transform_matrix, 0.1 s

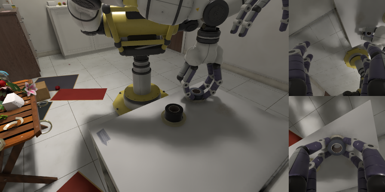R 672 200 36, 0 0 -100, 0 100 0, 44, tips 30 -35 234, 29 35 234, -29 33 233, -29 -34 233. L 624 475 299, 0 0 -100, 0 -100 0, 202, tips 29 117 235, 29 -117 235, -29 -117 235, -29 117 235. Camera 1258 -116 436, -82 9 -56, 12 99 -2
right matrix: -1.000 0.000 0.000 0.672 0.000 1.000 -0.001 0.200 0.000 -0.001 -1.000 0.036; gripper: 0.044; thumb: 0.030 -0.035 0.234; index: 0.029 0.035 0.234; middle: -0.029 0.033 0.233; ring: -0.029 -0.034 0.233
left matrix: 1.000 0.000 0.000 0.624 0.000 -1.000 0.000 0.475 0.000 0.000 -1.000 0.299; gripper: 0.202; thumb: 0.029 0.117 0.235; index: 0.029 -0.117 0.235; middle: -0.029 -0.117 0.235; ring: -0.029 0.117 0.235

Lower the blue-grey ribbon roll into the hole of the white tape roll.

right matrix: -1.000 0.000 0.000 0.672 0.000 1.000 0.000 0.200 0.000 0.000 -1.000 0.036; gripper: 0.043; thumb: 0.030 -0.036 0.234; index: 0.029 0.036 0.234; middle: -0.029 0.034 0.233; ring: -0.029 -0.035 0.233
